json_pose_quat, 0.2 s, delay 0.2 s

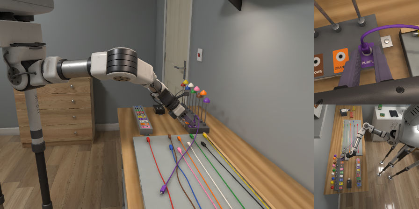R 804 349 50, 66 26 -70, 37 -93 1, 20. Base. Camera 837 -734 442, -18 95 -28, 98 19 3
{"arm": {"position": [0.804, 0.349, 0.050], "rotation": [0.069, -0.907, -0.173, -0.378], "gripper": 0.020}, "base": [0.000, 0.000, 0.000]}

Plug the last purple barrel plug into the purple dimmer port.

{"arm": {"position": [0.803, 0.348, 0.057], "gripper": 0.024}}
